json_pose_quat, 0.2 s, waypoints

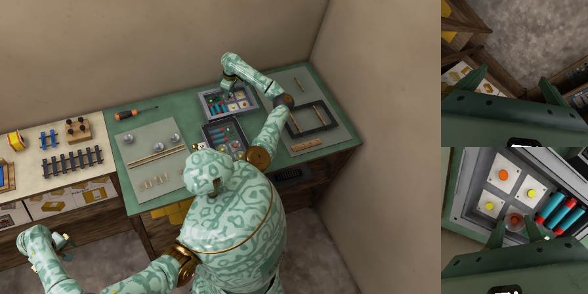R 483 -559 840, -3 0 -100, -13 99 0, 42. L 525 440 880, -1 -1 -100, -1 100 -1, 110. Base. Camera -64 423 2138, 27 -46 -85, -82 -57 5
{"right": {"position": [0.483, -0.559, 0.840], "rotation": [0.013, 0.066, -0.998, -0.001], "gripper": 0.042}, "left": {"position": [0.525, 0.440, 0.880], "rotation": [0.003, 0.004, -1.000, 0.005], "gripper": 0.110}, "base": [0.000, 0.000, 0.000]}

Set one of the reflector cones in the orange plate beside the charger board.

{"right": {"position": [0.483, -0.559, 0.835], "gripper": 0.038}}
